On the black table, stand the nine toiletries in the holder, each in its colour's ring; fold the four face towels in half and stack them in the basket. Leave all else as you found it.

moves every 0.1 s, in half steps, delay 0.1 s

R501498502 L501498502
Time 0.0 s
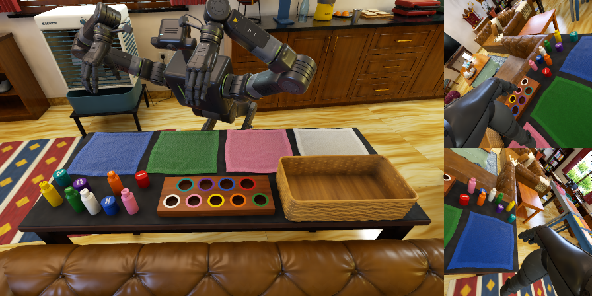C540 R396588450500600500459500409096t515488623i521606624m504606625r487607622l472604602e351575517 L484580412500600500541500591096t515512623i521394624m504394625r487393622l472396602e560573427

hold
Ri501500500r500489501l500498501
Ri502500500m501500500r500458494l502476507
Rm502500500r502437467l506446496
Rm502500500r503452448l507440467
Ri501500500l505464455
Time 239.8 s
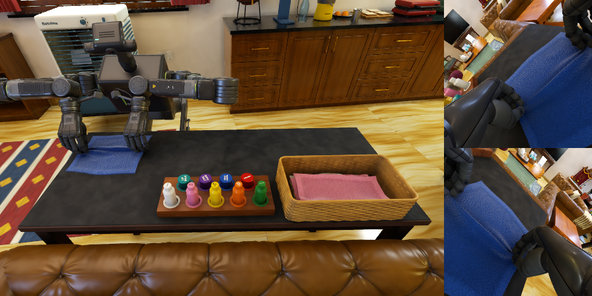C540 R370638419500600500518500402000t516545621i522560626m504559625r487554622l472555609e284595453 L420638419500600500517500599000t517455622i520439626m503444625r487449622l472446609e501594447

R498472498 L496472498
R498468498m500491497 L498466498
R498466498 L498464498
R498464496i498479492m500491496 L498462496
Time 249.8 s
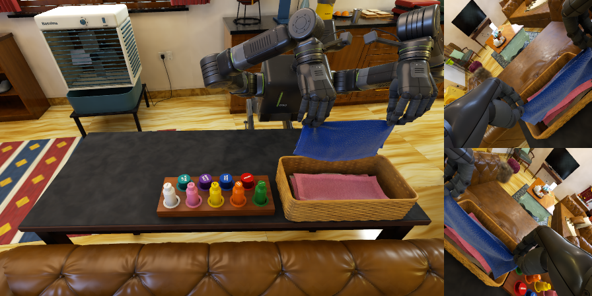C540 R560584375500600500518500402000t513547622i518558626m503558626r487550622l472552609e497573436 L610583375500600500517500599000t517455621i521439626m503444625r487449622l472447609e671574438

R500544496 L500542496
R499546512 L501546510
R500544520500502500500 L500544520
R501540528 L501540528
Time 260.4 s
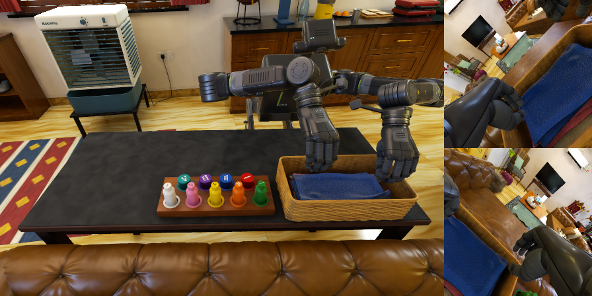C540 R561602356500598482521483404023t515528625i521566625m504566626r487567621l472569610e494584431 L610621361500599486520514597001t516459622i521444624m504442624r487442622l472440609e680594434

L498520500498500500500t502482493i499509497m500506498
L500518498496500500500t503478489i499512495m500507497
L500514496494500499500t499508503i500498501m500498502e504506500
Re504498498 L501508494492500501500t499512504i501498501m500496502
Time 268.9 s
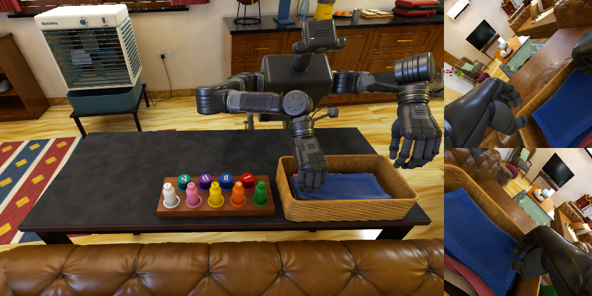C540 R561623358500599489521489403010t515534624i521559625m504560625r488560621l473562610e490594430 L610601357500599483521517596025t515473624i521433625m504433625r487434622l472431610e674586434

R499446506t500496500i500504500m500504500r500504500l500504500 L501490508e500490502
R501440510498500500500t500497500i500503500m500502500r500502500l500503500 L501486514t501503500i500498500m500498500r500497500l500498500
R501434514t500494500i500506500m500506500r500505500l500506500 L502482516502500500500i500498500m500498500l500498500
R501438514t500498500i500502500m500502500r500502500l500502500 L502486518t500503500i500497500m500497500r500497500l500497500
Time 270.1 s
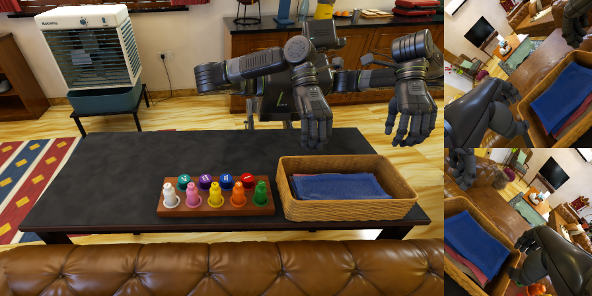C540 R560594371500599488520488403040t515520624i521574625m504575625r487575622l473577609e491579436 L612592371500599487520513597046t515483624i521423625m504422625r487422622l472420610e678580439

R492478559504502500500t500493500i500506500m500506500r500506500l500505500 L508484557504498500500t500507500i500493500m500494500r501493500l500494499e516484520
R494486558504502500500t500498500i500502500m500502500r500502500l500501500 L508488559504498498500t500502500i500498500m500498500r501498500l500498499e518488520
R494490558504502500500t500493500i500506500m500506500r500506500l500506500 L508490559504498498500t500507500i500493500m500493500r500494500l500493499e516494516
R494488560504502500500t500498500i500502500m500502500r500502500l500502500 L506490561504498500500t500502500i500498500m500498500r500498500l500498500e517498514
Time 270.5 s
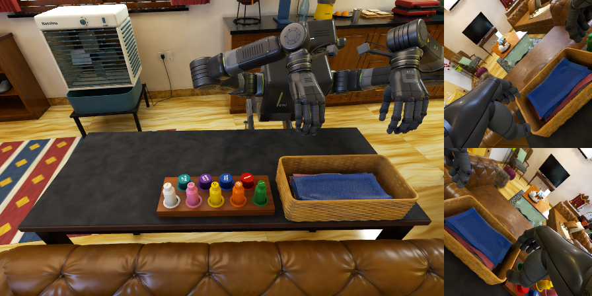C540 R558590382500600490519490402050t515514624i521579625m504580625r487580622l472582609e487577439 L613590383500600490518510598057t515489624i521417625m504417625r488417622l472415609e682578443

R493488562t500493500i500507500m500506500r500506500l500506500 L506490561504498500500t500507500i500494500m500494500r500494500l501497500e516492518
R492488557504502498500t500498500i500502500m500502500r500502500l500502500 L506492557504498500500t500502500i500498500m500498500r500498500l500499500
R493492548t500493500i500506500m500506500r500507500l500506499 L503494549504500500500t500507500i500494500m500493500r500493500l500494498
R494496538504500500500t500498500i500502500m500502500r500502500l500502500 L504496537t500502500i500498500m500498500r500498500l500499500
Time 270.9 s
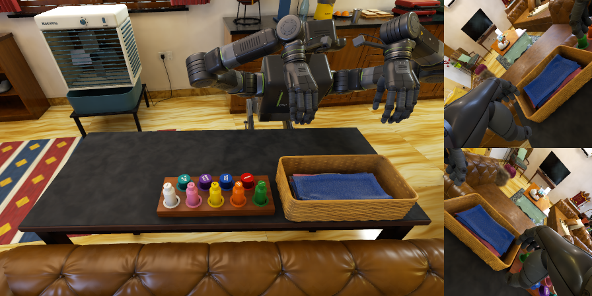C540 R557588394500600492518492402061t515509624i521585625m504585625r487585622l472587609e484575443 L614588394500600492517508598068t515494624i521412625m504412625r488412622l472410609e685576446

R497498530t500493500i500507500m500507500r500507500l500506498 L503496530t500507500i500493500m500493500r500493500l500496499
R497496530502500500500t500498500i500503500m500503500r500502500l500501499 L503496530502500500500t500503500i500498500m500498500r500498500
R499496532t500493500i500507500m500507500r500507500l500505498 L503496532t500507500i500493500m500493500r500493500l500493497
R497494530502500500500t500491500i500509500m500509500r500509500l500507497 L503496528502500500500
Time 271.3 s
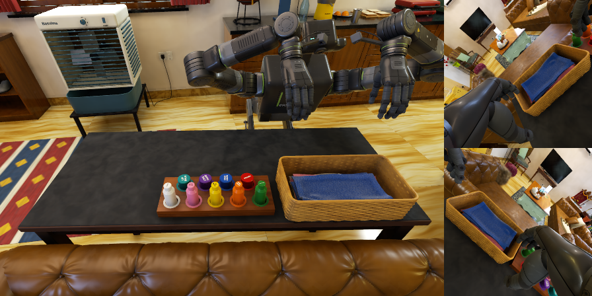C540 R556588400500600494518494402073t515503625i521591625m504591626r487591622l472591609e482574445 L615588400500600493517506598080t515501624i521406626m504406625r488406622l472405607e687576448

R498496520i500507500 L502496518502500498500
Rl500505498 L501498508
hold
L500498502
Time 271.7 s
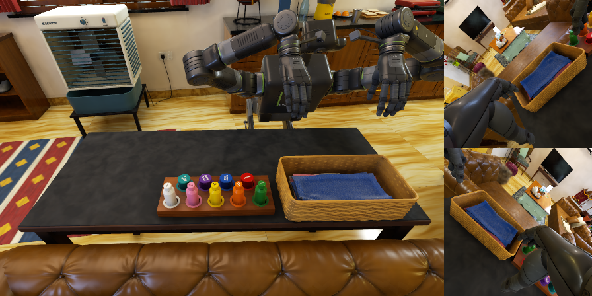C540 R556588403500600495518495402090t515494625i521599625m504599626r487600622l472598605e481574446 L615588403500600494517505598089t514505624i521401626m503401625r488401622l472400605e688575449

hold
hold
R500498502
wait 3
L500496504
hold
hold
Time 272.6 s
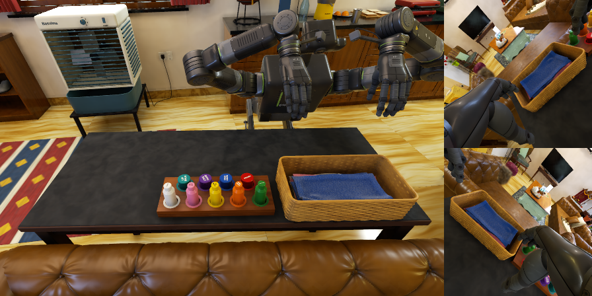C540 R556588403500600495518495402090t515494625i521599625m504599626r487600622l472600605e481574446 L615588403500600495517505598089t514505624i521401626m503401625r488401622l472400605e688575449

hold
hold
hold
hold
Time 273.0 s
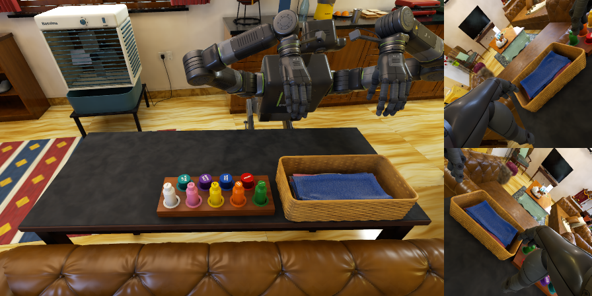C540 R556588403500600495518495402090t515494625i521599625m504599626r487600622l472600605e481574446 L615587404500600495517505598089t514505624i521401626m503401625r488401622l472400605e688575449

hold
hold
hold
hold
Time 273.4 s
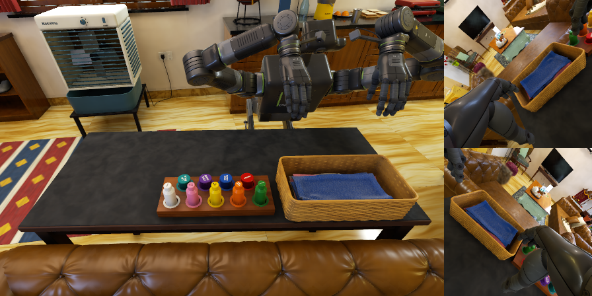C540 R556588403500600495518495402090t515494625i521599625m504599626r487600622l472600605e481574446 L615587404500600495517505598089t514505624i521401626m503401625r488401622l472400605e688575449

done
